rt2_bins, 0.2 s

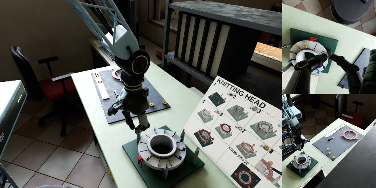R 589 -44 141, 1 -1 -100, -44 90 -1, 7, tips 0 -17 176, 30 123 158, 0 14 178, -30 122 160. Base. Camera 476 -516 632, 23 79 -57, 96 -28 0

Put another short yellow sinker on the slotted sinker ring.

0 120 172 126 127 128 122 243 128 128 128 128 128 128 128 128 128 128 129 127 128 128 128
